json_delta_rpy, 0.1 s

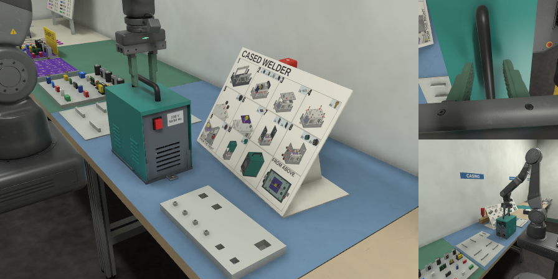R 367 -46 1027, 0 0 -100, -100 0 0, 38. Base. Camera -54 -946 1339, 51 74 -44, 82 -57 0

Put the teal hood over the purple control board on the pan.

{"arm": {"position": {"x": -0.6, "y": 0.1, "z": 11.2}}}
